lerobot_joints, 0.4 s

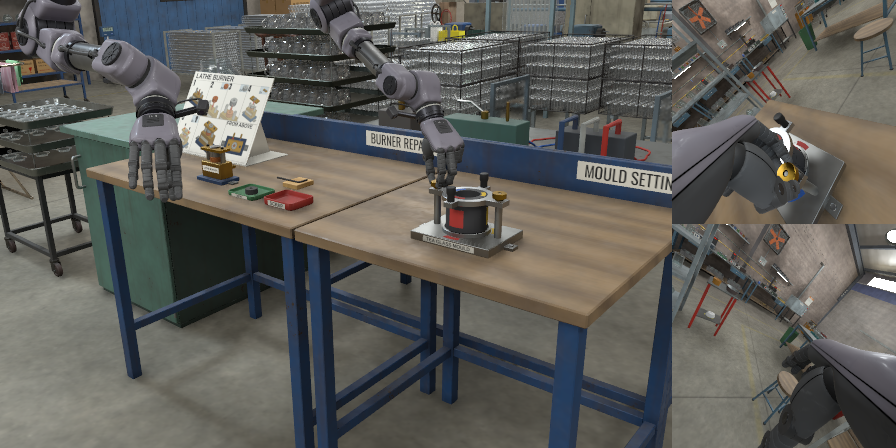R joints -42 12 130 150 45 -130, 282 -264 242, 26 -14 -95, 87 -40 30, 96, tips 15 -12 123, 26 105 124, 5 106 125, -16 106 122, -40 102 103. L joints -37 28 103 35 -28 -16, 242 386 122, 0 0 -100, -97 25 0, 20, tips 17 -29 124, 22 -64 125, 5 -64 125, -12 -43 56, -28 -40 51. Torso joints 727. Base. Camera 1282 -689 552, -75 57 -33, 61 79 -4
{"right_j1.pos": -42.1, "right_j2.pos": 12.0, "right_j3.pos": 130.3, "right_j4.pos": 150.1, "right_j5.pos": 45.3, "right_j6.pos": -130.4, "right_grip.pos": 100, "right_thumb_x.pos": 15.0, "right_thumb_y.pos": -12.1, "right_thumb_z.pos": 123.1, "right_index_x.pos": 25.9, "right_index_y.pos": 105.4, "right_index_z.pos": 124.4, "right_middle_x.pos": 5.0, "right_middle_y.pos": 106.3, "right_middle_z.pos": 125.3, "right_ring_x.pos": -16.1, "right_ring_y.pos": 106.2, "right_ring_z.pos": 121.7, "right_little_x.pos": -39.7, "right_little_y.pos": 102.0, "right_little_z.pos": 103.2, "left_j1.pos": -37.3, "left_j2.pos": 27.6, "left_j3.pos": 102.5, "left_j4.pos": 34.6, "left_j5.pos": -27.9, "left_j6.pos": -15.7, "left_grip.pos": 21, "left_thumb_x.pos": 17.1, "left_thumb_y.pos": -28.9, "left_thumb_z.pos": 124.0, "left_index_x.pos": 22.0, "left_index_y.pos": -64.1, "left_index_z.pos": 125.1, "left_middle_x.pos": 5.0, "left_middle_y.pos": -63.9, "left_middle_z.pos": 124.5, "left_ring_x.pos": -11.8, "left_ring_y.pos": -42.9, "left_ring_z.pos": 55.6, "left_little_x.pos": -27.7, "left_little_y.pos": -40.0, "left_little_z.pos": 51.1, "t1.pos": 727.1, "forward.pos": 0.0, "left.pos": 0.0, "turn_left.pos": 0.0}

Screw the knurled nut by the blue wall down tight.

{"right_j1.pos": -42.0, "right_j2.pos": 12.0, "right_j3.pos": 130.2, "right_j4.pos": 150.1, "right_j5.pos": 45.3, "right_j6.pos": -130.4, "right_grip.pos": 100, "right_thumb_x.pos": 15.0, "right_thumb_y.pos": -12.0, "right_thumb_z.pos": 123.1, "right_index_x.pos": 25.9, "right_index_y.pos": 105.4, "right_index_z.pos": 124.4, "right_middle_x.pos": 5.0, "right_middle_y.pos": 106.3, "right_middle_z.pos": 125.3, "right_ring_x.pos": -16.1, "right_ring_y.pos": 106.2, "right_ring_z.pos": 121.8, "right_little_x.pos": -39.7, "right_little_y.pos": 102.0, "right_little_z.pos": 103.2, "left_j1.pos": -33.6, "left_j2.pos": 36.3, "left_j3.pos": 100.5, "left_j4.pos": 65.6, "left_j5.pos": -37.5, "left_j6.pos": -54.7, "left_grip.pos": 4, "left_thumb_x.pos": 18.9, "left_thumb_y.pos": -72.3, "left_thumb_z.pos": 101.9, "left_index_x.pos": 20.0, "left_index_y.pos": -40.8, "left_index_z.pos": 116.2, "left_middle_x.pos": 5.0, "left_middle_y.pos": -42.8, "left_middle_z.pos": 114.5, "left_ring_x.pos": -11.6, "left_ring_y.pos": -42.4, "left_ring_z.pos": 55.9, "left_little_x.pos": -27.4, "left_little_y.pos": -39.6, "left_little_z.pos": 51.2, "t1.pos": 727.1, "forward.pos": 0.0, "left.pos": 0.2, "turn_left.pos": 0.0}
